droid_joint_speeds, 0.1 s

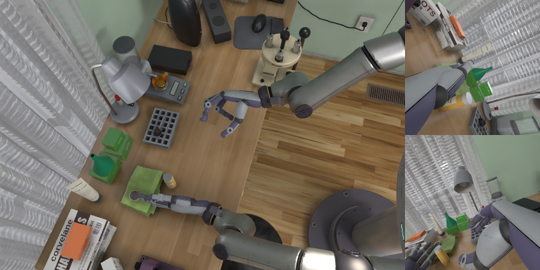R joints -11 42 93 2 -24 43, 735 -95 146, 50 73 -47, 86 -49 15, 57, tips 16 15 137, 26 89 138, 5 88 138, -11 30 89. L joints 1 70 46 115 22 -36, 840 52 89, 51 -86 5, -83 -48 28, 34, tips 61 -114 82, 33 -159 105, 5 -169 111, -22 -161 105. Camera 632 315 1025, 14 -39 -91, -98 -18 -7

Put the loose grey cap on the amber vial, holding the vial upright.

[0.00, 0.00, 0.00, 0.00, 0.00, 0.00, 0.46, 0.000, 0.000, 0.000, 0.000, 0.000, 0.000, 0.000, 0.000, 0.000, 0.000, 0.000, 0.000, 0.00, 0.00, 0.00, 0.00, 0.00, 0.00, 0.68, 0.000, 0.000, 0.000, 0.000, 0.000, 0.000, 0.000, 0.000, 0.000, 0.000, 0.000, 0.000]
